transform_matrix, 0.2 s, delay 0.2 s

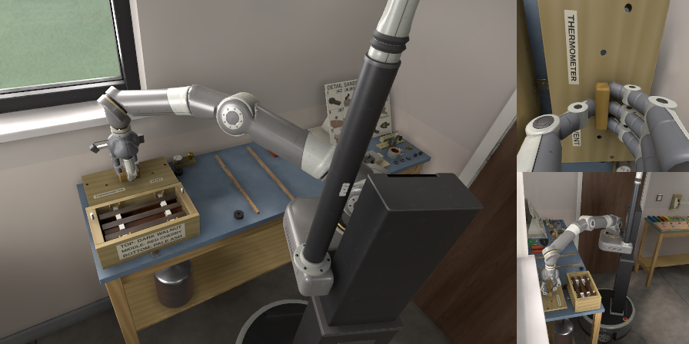R 435 673 81, 4 1 -100, 92 39 4, 14, tips 0 -21 175, 30 16 178, 0 16 178, -30 16 178. Base. Camera -500 416 866, 75 -17 -63, -13 -99 11
matrix: -0.389 0.920 0.040 0.435 0.921 0.389 0.012 0.673 -0.004 0.041 -0.999 0.081; gripper: 0.014; thumb: 0.000 -0.021 0.175; index: 0.030 0.016 0.178; middle: 0.000 0.016 0.178; ring: -0.030 0.016 0.178
base: 0.000 0.000 0.000

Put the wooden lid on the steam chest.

matrix: -0.388 0.921 0.039 0.435 0.922 0.388 0.010 0.673 -0.005 0.040 -0.999 0.100; gripper: 0.000; thumb: 0.000 0.001 0.166; index: 0.030 0.003 0.174; middle: 0.000 0.004 0.173; ring: -0.030 0.005 0.174
